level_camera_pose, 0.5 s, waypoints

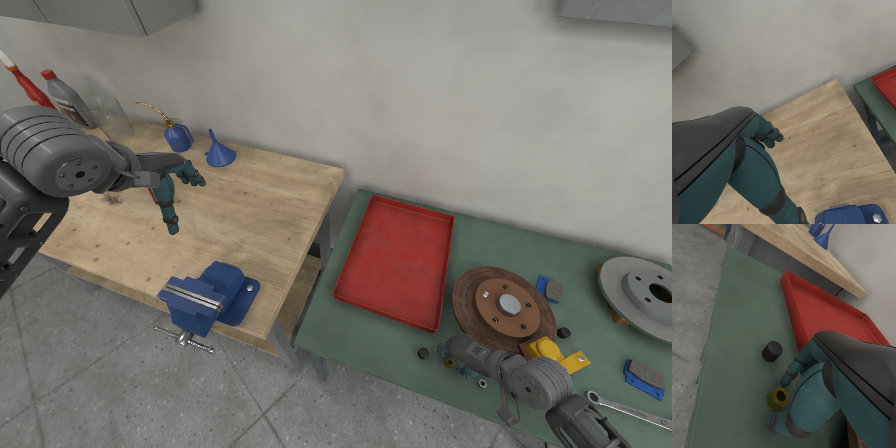R 291 761 145, 0 100 1, -65 0 76, 21, tips 16 22 124, 16 72 125, 7 43 72, -10 40 63. L -280 381 343, 0 100 0, -7 0 -100, 96, tips 15 12 123, 21 -106 124, 4 -106 125, -13 -107 122. Base. Camera 778, 0 79 61, 100 0 0
R573690286500600501435500576021t500500500i500500500m500500500r500500500 L430595336500600500493500400096t500500500i500500500m500500500r500500500 B500500500

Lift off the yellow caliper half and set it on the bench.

R573685286500600501435500576022m500500503r500500502
